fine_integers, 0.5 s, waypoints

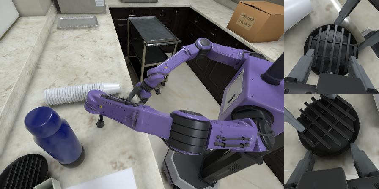R 556 215 24, 33 47 -82, 81 -58 0, 77. L 594 297 56, 3 -57 -82, -100 -5 0, 72. Camera 302 627 636, 29 -61 -74, -86 -50 7
55574,21462,2399,-24461,-12603,-7789,7735,59386,29710,5563,19284,-18282,6052,7167

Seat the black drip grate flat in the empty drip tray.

55654,21558,2003,-24516,-12644,-7705,7700,59576,29758,4782,19155,-18279,6007,6186
